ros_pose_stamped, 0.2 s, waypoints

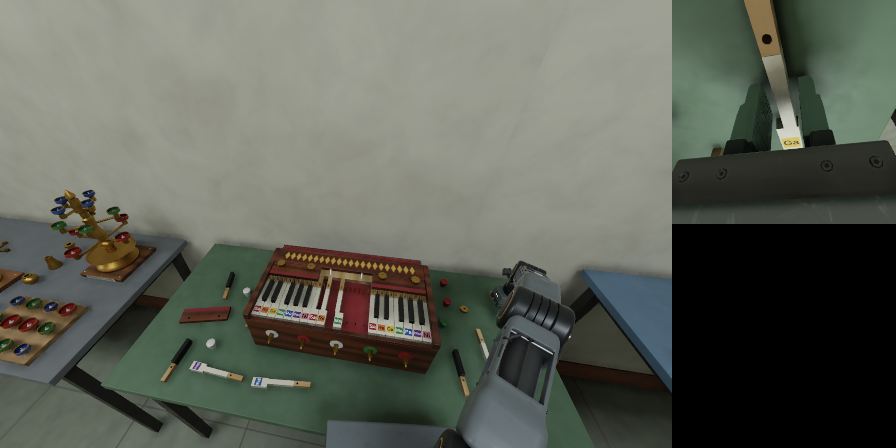R 543 -384 20, 0 -1 -100, -7 -100 1, 26. Base. Camera 26 170 792, 78 4 -62, 5 -100 0
pose: {position: {x: 0.5431, y: -0.3842, z: 0.0199}, orientation: {x: 0.999, y: -0.034, z: 0.000, w: 0.003}}
gripper: {position: 0.0262}
base: {forward: 0.0000, left: 0.0000, turn_left: 0.000}

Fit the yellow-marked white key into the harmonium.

pose: {position: {x: 0.5428, y: -0.3843, z: 0.0201}, orientation: {x: 0.999, y: -0.034, z: 0.000, w: 0.003}}
gripper: {position: 0.0003}
base: {forward: 0.0001, left: 0.0000, turn_left: 0.000}
